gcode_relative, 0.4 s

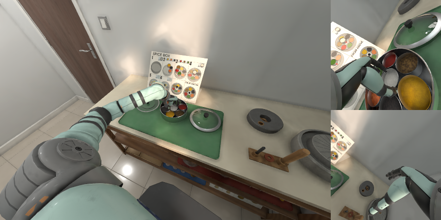R 522 -138 537, 0 0 -100, 100 0 0, 81, tips 13 -10 103, 18 89 104, 3 90 105. L 558 287 52, -1 -1 -100, -93 37 0, 33, tips 13 -8 104, 13 -70 105, 6 -37 54. Base. Head 32 42. Camera 119 45 569, 56 39 -73, 52 -85 -6

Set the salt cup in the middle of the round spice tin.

T2 G91 G1 X0.0 Y0.2 Z-1.6 A0.0 B0.0 C0.0 S34.3
T2 M100 (thumb) -0.7 13.4 0.9
T2 M100 (index) -0.9 -13.0 0.9
T2 M100 (middle) 0.0 0.4 -0.3
